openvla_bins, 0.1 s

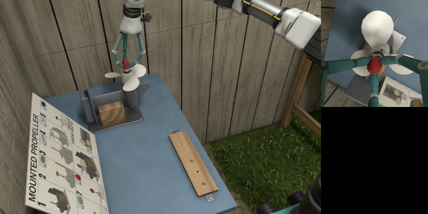R -132 -166 1057, -18 69 70, 23 73 -65, 22, tips 0 -17 199, 15 9 199, -15 9 199. Base. Camera 1583, -5 -75 -66

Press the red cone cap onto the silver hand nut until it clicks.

128 128 128 128 128 128 34 128 118 131 142 135 133 114 136 133 128 128 128
